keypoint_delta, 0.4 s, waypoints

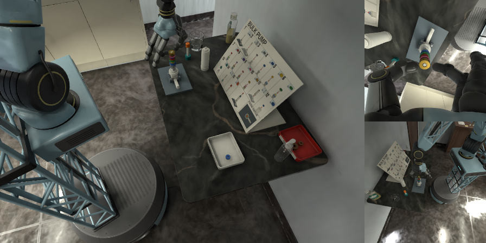R -76 623 796, 0 100 0, -80 0 -60, 31, tips 0 -28 158, 30 111 168, 0 26 161, -30 112 167. Camera 1551, -3 83 55, 100 4 0

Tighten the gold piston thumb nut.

R501500499489500505509500497t500500500i500514490m500499499r500512491
